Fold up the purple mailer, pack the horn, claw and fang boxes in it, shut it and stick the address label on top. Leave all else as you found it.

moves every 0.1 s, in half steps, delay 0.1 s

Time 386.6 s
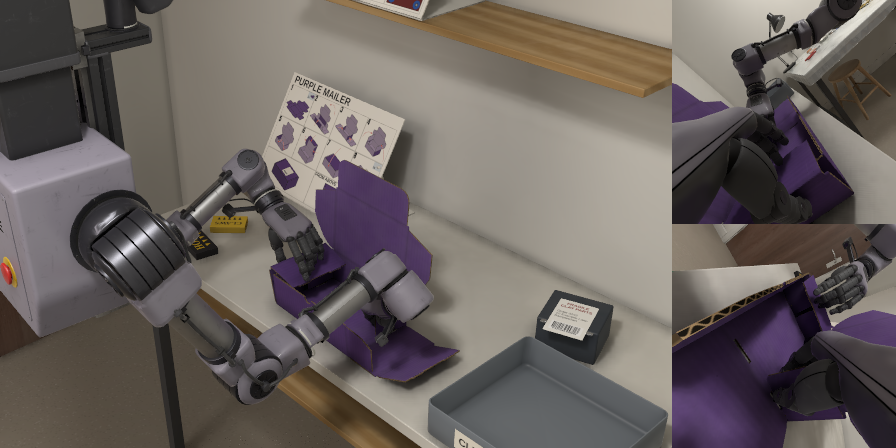C530 R524777620528588537432491572005t516546624i522559624m505573622r487570622l467572609e462741544 L477762653523595481441530575060t518493624i525406627m505429628r488441622l466426610e397741629

L482500504496504491500t500488499i500496500m500509498r500496499
L479502496498508490500t501491499
L475504489502512489500i500497499m500505499r500499500
L474506485502514491500i501495499m500503500
L476506482505514493500
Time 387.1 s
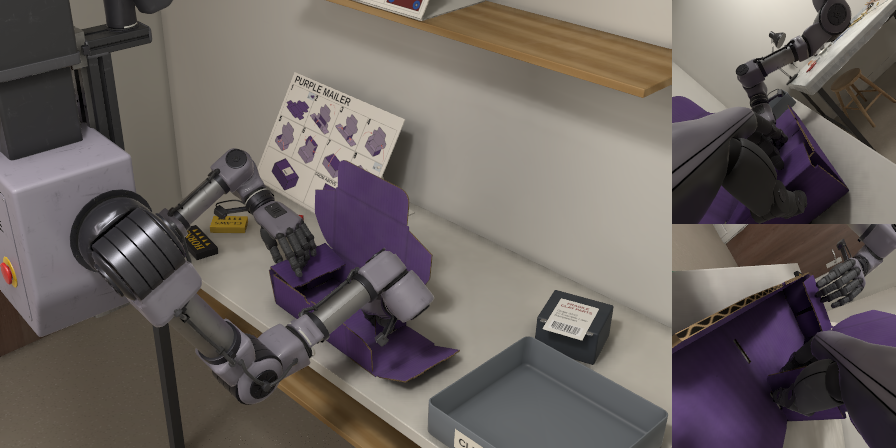C530 R524777620528589537432491572005t516546624i522559624m505573622r487570622l467572609e462741544 L474761653531592476448537577051t517485624i525402627m505435627r488439621l466426610e390742633

L476506482507514494500
L478506482507512496500
L481506486507510496500
L485506489
hold
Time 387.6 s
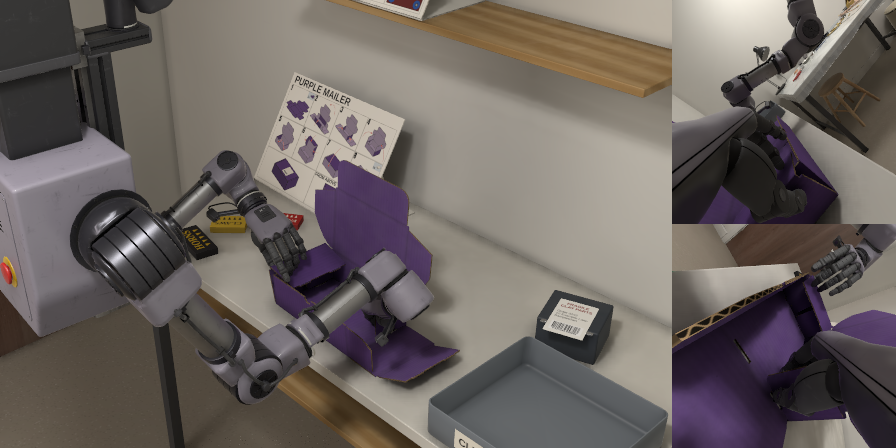C530 R524777620528589537432491572005t516546624i522559624m505573622r487570622l467572609e462741544 L469761650535591478459535584053t517484624i526397625m505435628r488440621l466426610e387744631

hold
hold
L496502493508502498500
L500500488516502497500
L501500484522504496500
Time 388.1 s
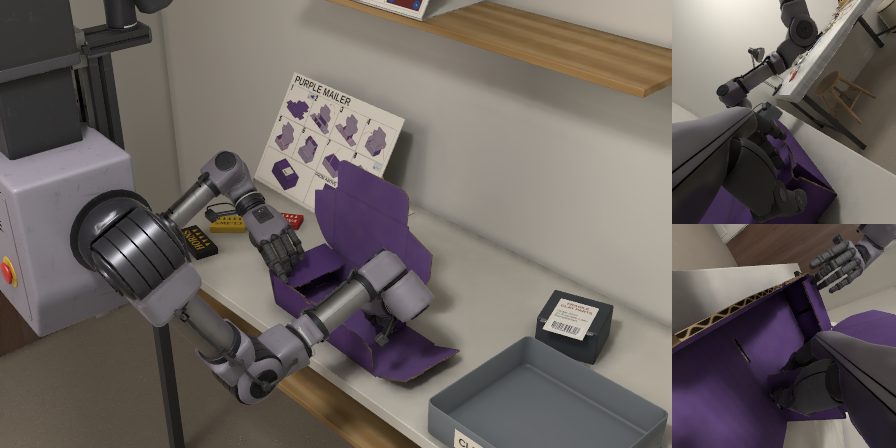C530 R524777620528588537432491572005t516546624i522559624m505573622r487570622l467572609e462741544 L469761649536592483461531587052t518483624i526397625m505436627r488440621l466426610e387745628

L503502485524504495500t501495499m500504499
L501506485525504495500t501493499m500505499
L501508485524500497500t501491498m500506498
L502510487518498498500m500506499
L504512489512498500500t500491498m500505499
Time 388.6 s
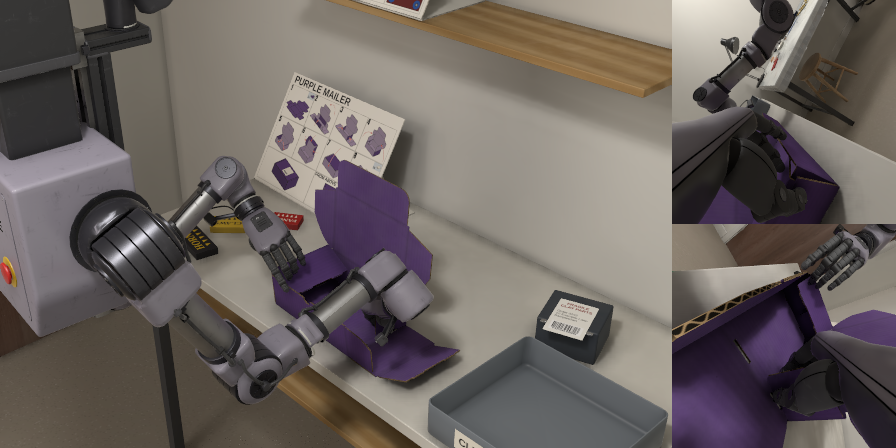C530 R524777620528589537432491572005t516546624i522559624m505573622r487570622l467572609e462741544 L470761646539592500464515592050t519483623i526397625m505440627r488440621l466426610e391746619

L502516491506498499500
L500518492500494500500
L499514496495486503500
L502510498489480506500
L504508499486476511500
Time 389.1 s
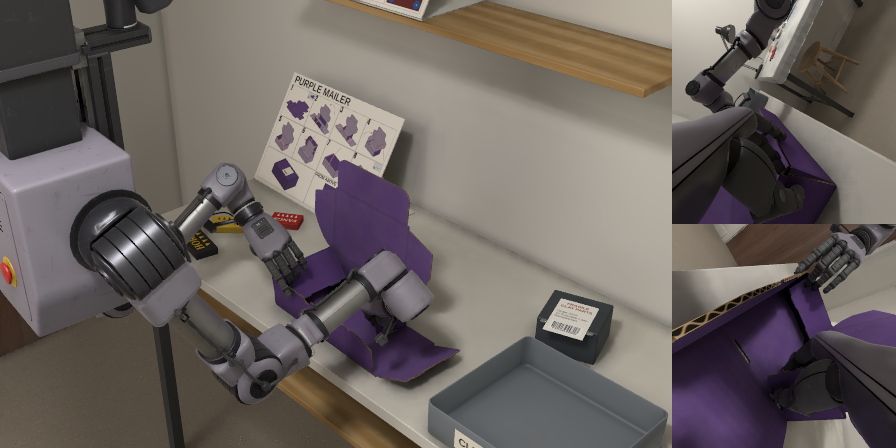C530 R524777620528589537432491572005t516546624i522559624m505573622r487570622l467572609e462741544 L471764646538592505457513589045t517480622i526397625m505443626r488440621l466426610e391747613

L506508499483476516500i500504501
L506506499484482513500i499508502
L502508500488488511500i499508502
L502508500493492506500
L502506500
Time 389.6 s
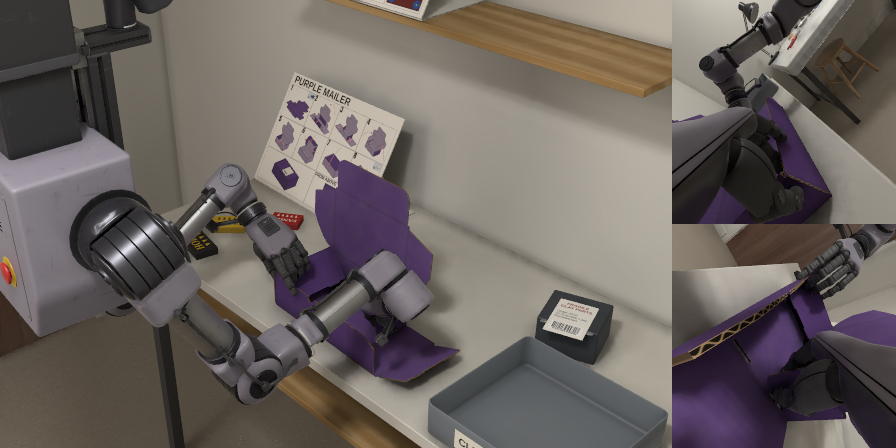C530 R524777620528588537432491572005t516546624i522559624m505573622r487570622l467572609e462741544 L471765646528596498443518580044t516480622i525400626m505443626r488440621l466426610e393747614

Li500499500
Li500501500
Li500503501
L502510500500498502500i499505501
L500516500503500504500i499508502
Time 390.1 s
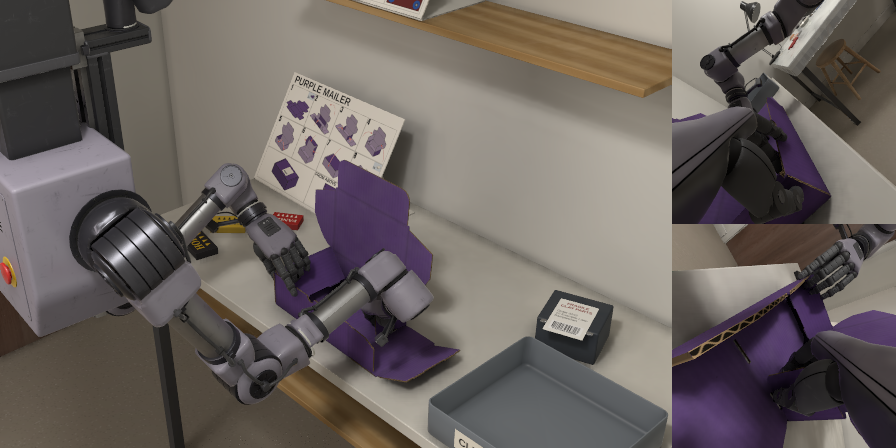C530 R524777620528588537432491572005t516546624i522559624m505573622r487570622l467572609e462741544 L471765646527596498443518580044t516480622i525399626m505443626r488440621l466426610e393746614

L498520500503502504500i499509502
L498524502
L496520503
L496518503
hold
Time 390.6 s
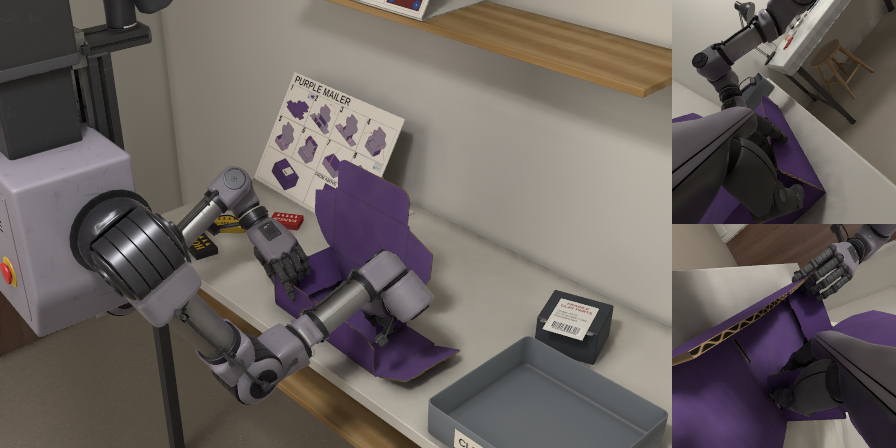C530 R524777620528588537432491572005t516546624i522559624m505573622r487570622l467572609e462741544 L471767646527596499445516582041t518479622i525402627m505443626r488440621l466426610e393746614

hold
hold
Li502484494
hold
hold
Lt501494499i502486493
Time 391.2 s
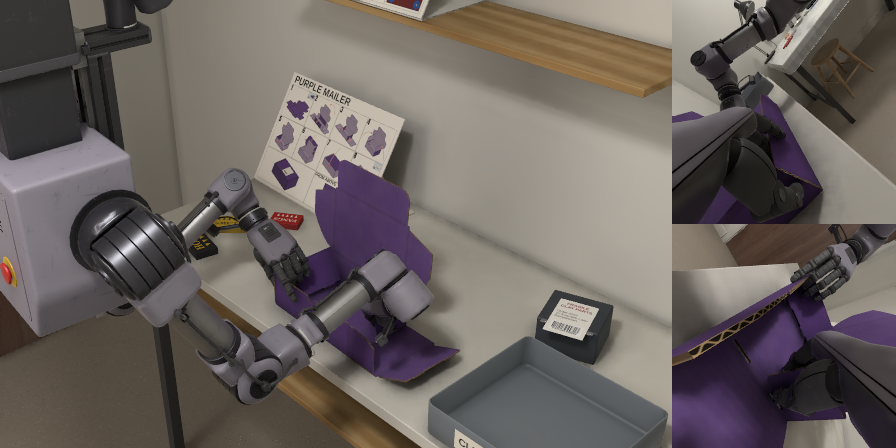C530 R524777620528588537432491572005t516546624i522559624m505573622r487570622l467572609e462741544 L471768646526596499444516581045t518478622i526391623m505443626r488440621l466426610e392747614

Li501487492
Li501488493
Li501492495
Lt500495499i501493495
Li501492493m500502499
